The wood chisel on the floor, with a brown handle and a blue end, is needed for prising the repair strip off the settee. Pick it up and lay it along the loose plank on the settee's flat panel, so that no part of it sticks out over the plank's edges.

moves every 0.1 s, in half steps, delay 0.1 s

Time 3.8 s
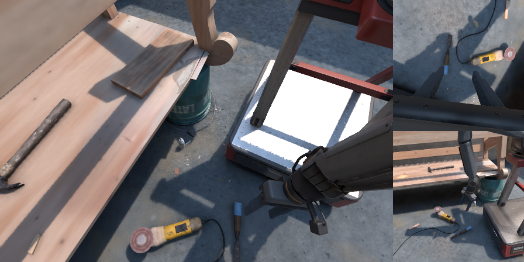C561 R550669271473595487404474508070e563496270

R500550500e492552487
R500556500e490558485
R500548500e492552487
R500538498e493540491
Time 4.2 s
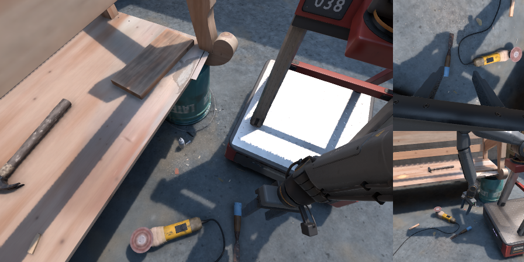C561 R550679271473595487404474508070e561508267

R500534500e495536493
R500540500e493540491
R500540500e493544491
R500542500e491544491
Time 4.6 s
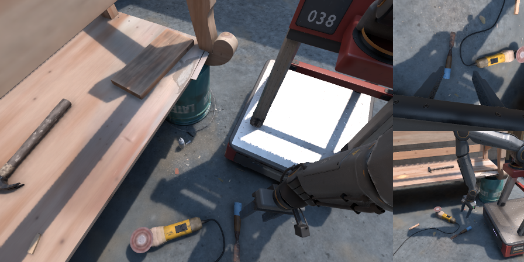C561 R550689271473595487404474508070e559517265

R500544500e493546489
R500544500e493548489
R500542500e493544489
R500534500e493536493
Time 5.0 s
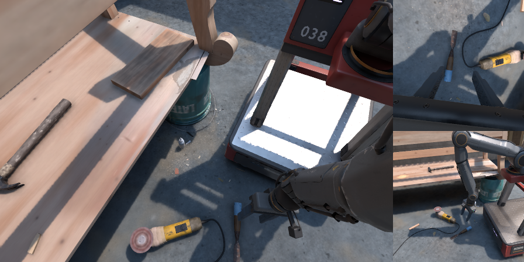C561 R550699271473595487404474508070e558527262

R500536500e493538493
R500544502e493548489
R500544502e493548489
R500540500e493544491
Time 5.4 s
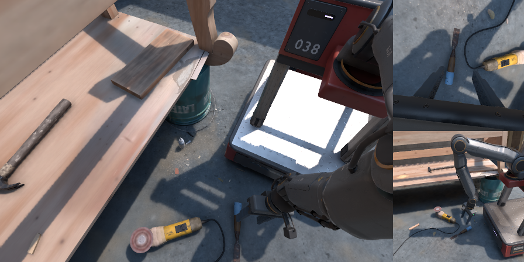C561 R550707271473595487404474508070e556536260

R500544500e493546489
R500546500e493550489
R500544502e493548489
R500542502e493546489
